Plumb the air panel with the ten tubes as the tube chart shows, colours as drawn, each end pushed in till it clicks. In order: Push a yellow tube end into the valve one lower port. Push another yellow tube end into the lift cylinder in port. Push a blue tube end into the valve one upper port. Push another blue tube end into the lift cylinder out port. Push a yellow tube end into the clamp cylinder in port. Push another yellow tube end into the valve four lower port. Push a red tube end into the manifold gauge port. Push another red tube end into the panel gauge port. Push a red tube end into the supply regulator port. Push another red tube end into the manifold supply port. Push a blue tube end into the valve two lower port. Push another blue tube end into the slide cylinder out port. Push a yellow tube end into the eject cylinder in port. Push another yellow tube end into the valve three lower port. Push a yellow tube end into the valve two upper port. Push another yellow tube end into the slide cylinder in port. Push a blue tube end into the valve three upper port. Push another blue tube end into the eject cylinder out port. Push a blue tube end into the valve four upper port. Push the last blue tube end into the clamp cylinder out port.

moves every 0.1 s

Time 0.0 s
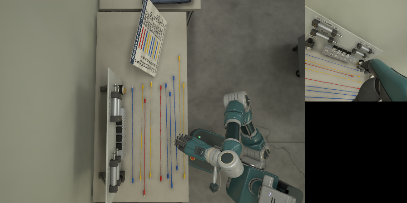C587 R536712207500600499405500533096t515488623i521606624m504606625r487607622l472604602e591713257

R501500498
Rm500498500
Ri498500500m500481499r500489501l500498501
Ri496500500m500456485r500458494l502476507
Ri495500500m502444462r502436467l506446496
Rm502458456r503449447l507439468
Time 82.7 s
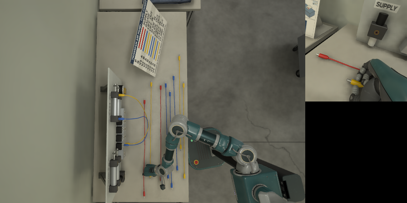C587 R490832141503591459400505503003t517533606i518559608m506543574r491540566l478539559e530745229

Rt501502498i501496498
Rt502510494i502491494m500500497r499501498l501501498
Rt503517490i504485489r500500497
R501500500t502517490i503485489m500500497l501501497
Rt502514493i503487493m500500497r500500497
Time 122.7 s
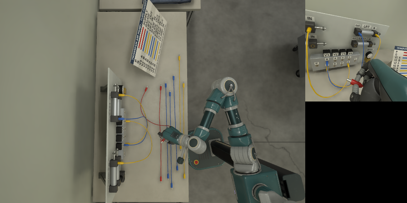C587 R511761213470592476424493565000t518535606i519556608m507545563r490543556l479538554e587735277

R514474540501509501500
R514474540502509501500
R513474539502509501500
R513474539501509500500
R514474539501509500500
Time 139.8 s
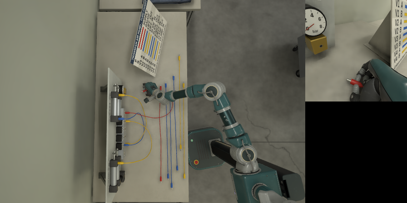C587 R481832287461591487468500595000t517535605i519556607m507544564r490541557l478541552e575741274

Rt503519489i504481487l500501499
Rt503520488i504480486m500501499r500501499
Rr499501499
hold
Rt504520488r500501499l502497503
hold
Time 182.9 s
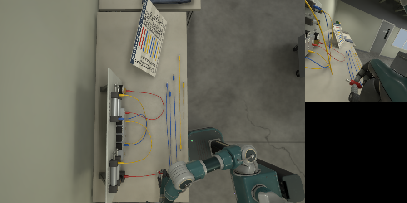C587 R505794157480586546536462585001t520534607i519554609m506545563r490542556l479538554e528717176

R457508502506488498500e500515486
R457511516505489499500e495519502
R458514524505490499500e494520509
R459515526505491499500e496517508
R462515527505492500500e496518509
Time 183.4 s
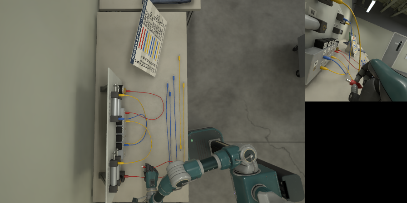C587 R482801166474582550519453586001t520534607i519554609m506545563r490542556l479538554e526726174

R467515526504492500500e494522515
R473515526502491500500e493522524
R478515526501491500500e494518523
R482516525500491501500e496515526
R485515522500492501500e496517526
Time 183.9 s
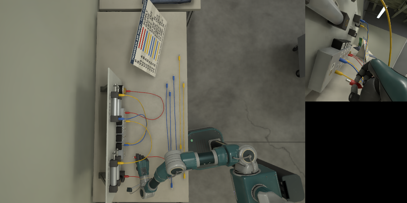C587 R468809179467581548505450587001t520534607i519554609m506545563r490542556l479538554e523735185

R490511517500494501500e498514521
R494507511500496501500
R498502505
R500500501500499500500
hold
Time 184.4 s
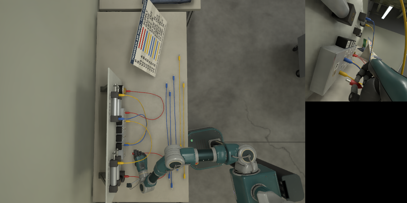C587 R465812183464581546501450587001t520534607i519554609m506545563r490542556l479538554e523738191

hold
hold
R495499500500501499500
R488498500500501498500
R485497500500502497500e501513495
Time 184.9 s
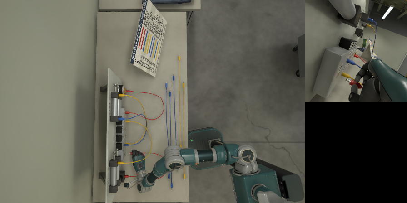C587 R461811183466582547501451587001t520534607i519554609m506545563r490542556l479538554e523739190

R486498500500502497500e501517496
R490499501e501512496
R495499499
R497498499
R498499499
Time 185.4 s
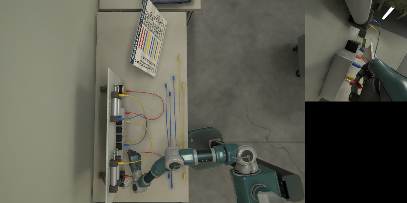C587 R457811184469583547501451587001t520534607i519554609m506545563r490542556l479538554e523744188

R498500499
R498499499
R497499500
R497499500
R498499499
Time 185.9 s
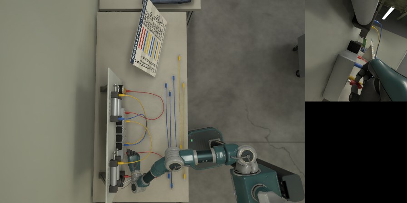C587 R455811184469583547501451587001t519534607i519554609m506545563r490542556l479538554e523745187

hold
hold
hold
hold
R499498499
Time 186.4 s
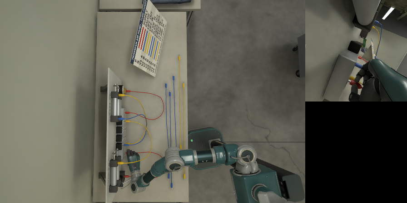C587 R455811184469583547501451587001t519534607i519554609m506545563r490542556l479538554e524745187

R497499499
R495499498
R494499498
R493499499e501510496
R493500499e501511498
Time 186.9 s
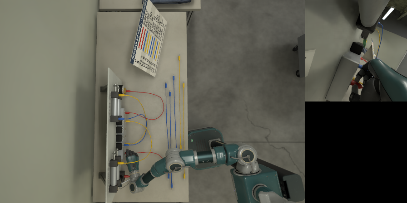C587 R453811184469583547501451587000t518534607i519554609m506545563r490542556l479538554e524747185

R494500499
R495499499
hold
hold
hold
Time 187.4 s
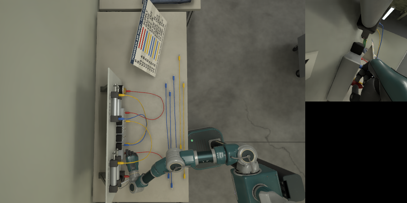C587 R452811184469583547501451587000t518534607i519555609m506545563r490542556l479538554e524748185

R499500499
R502500499
R504499499
R505499499
R505499498
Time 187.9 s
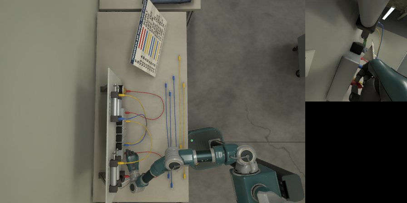C587 R453811184469582547501451587000t519534607i519554609m506545563r490542556l479538554e524747187

R505499498
hold
hold
R503499498t500512493i503487492l500500501
R502499498t499500500i500499500l500500501
Rt500499500i500501500l501500500
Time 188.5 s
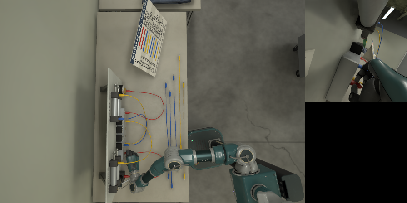C587 R453811184469582547501451587001t520534607i518555610m506545563r490542556l479538554e524747187

Rt500498500i500501500l501500500
Rt500498499i500501499
Rt500497499i500502499
R508499499t499493500i499510498m500499504r500500503l500500502
R515498499t498494500i499512498m500498507r500499504l500500503
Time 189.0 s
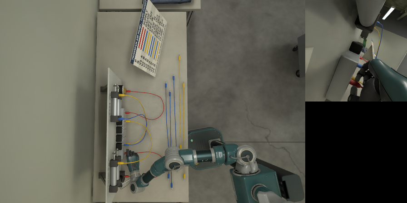C587 R454811183469583547501451587008t520529607i518560609m506544564r490542557l479538554e524747187

R522496498t498498500i499509499m500498507r501497504
R527496496t499502499i500502499m500500506r500499505l501500502
R529494491499503500500i500498500m500501505l501500502
R530493484498505501500r500500504
R534490475497509501500r500500502e500487484
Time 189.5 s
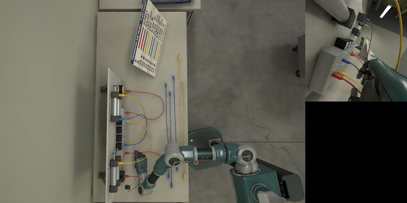C587 R468809180470583547504452588012t518528606i517567608m506543574r490540563l479538558e523742193

R538488467496511501500r500500502l500501501
R541486463495512501500r500500502
R542488465494513501500e505473466
R544487471494515502500e506473472
R545489480494517502500e505479487
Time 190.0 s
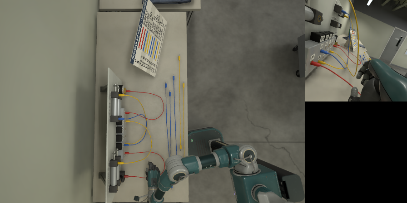C587 R490803162477586545525461589012t518528606i517566608m506544574r490540566l479539559e525728179

R542493498494518503500e501485506
R536497515495518503500e498491524
R529500533496518504500
R524504544497518504500
R519506550497517504500
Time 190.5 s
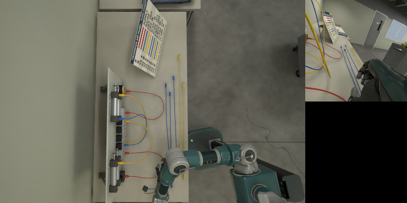C587 R508802173485589543555471579012t518528606i517566608m506544574r490540566l479539559e524723193

R515507553498515503500
R514507553499514503500
R513506552499513503500
R512506553498513504500e513496548
R513506553498513504500
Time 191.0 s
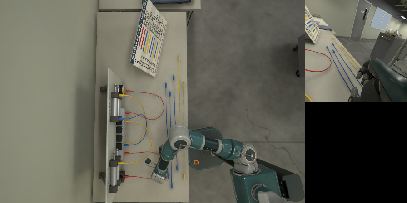C587 R514806202490590543575478563012t518528606i517566608m506544574r490540566l479539559e528721220

R513506553499513503500
R513507553499513503500
R512507553499513504500e527508549
R513506552499512504500e532514551
R513506552499512503500e536521550
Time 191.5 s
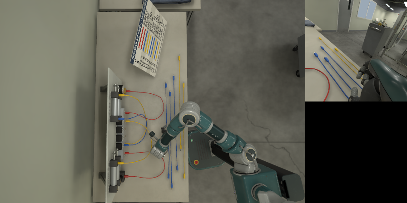C587 R521810231494590542589485544012t518528606i517566608m506544574r490540566l479539559e542724247

R513507553499513503500e538519544
R512507553499514504500e539518538
R512506552499514505500e541516534
R511506551498515505500e538517528
R508506551499516505500
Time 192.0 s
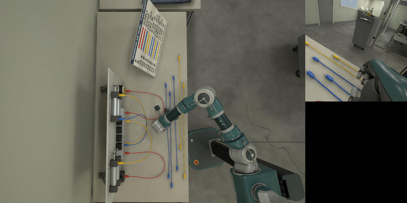C587 R527814260499592540598493519012t518528606i517566608m506544574r490540566l479539559e563733267

R504507551500511503500
R498510548500505502500e512509507
R494517534501505502500e498509500
R492524519501506503500
R494522506501505503500
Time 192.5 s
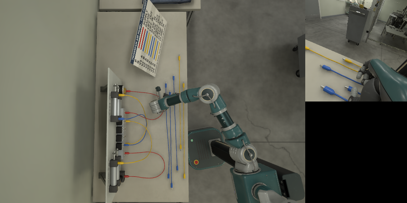C587 R525822281501592540600498503012t518528606i517566608m506544574r490540566l479539559e567738270

R498515500501503502500
R501506498
R502501499500501501500
hold
R501499499500500500500
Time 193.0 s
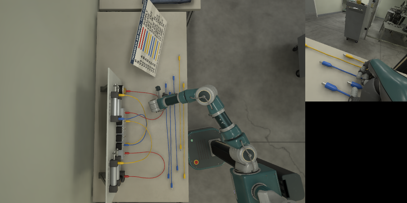C587 R525826282500591540600500500012t518528606i517566608m506544574r490540566l479539559e565739269

hold
R502501498
R504503498
R504504498
R504504498
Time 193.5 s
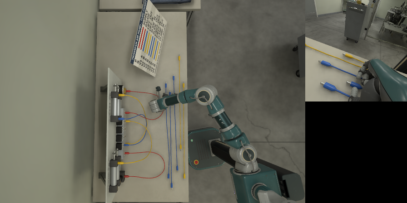C587 R525828281500591540600500500012t518528606i517566608m506544574r490540566l479539559e565740268

R503505498
R502505498
R502505499
R502505499
R501505499
